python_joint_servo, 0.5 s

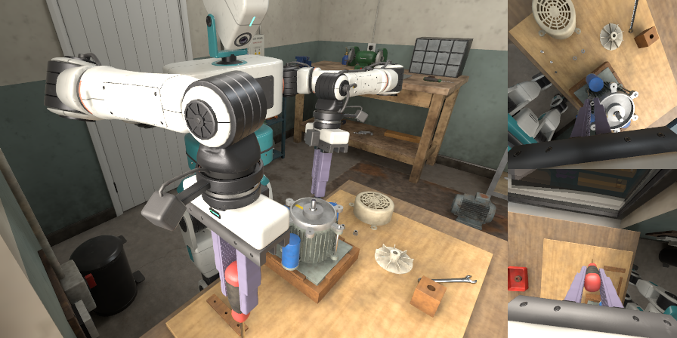R joints 117 33 -117 59 -65 92 101, 580 -302 260, 0 0 -100, -99 -17 0, 28. L joints 95 33 -84 117 92 -85 -23, 394 54 187, 11 -17 -98, 94 -30 16, 10. Torso joints 389. Base. Camera 806 -425 597, -72 49 -49, 57 82 -2
right.servo_j([2.039, 0.574, -2.034, 1.030, -1.139, 1.612, 1.771])
right.gripper.move(0.028)
left.servo_j([1.658, 0.574, -1.473, 2.050, 1.606, -1.486, -0.407])
left.gripper.move(0.010)
torso.move(0.389)
base.move(0.000, 0.000, 0.000)

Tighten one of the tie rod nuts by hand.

right.servo_j([2.042, 0.571, -2.033, 1.025, -1.137, 1.617, 1.769])
right.gripper.move(0.000)
left.servo_j([1.651, 0.577, -1.460, 2.055, 1.596, -1.492, -1.492])
left.gripper.move(0.008)
torso.move(0.387)
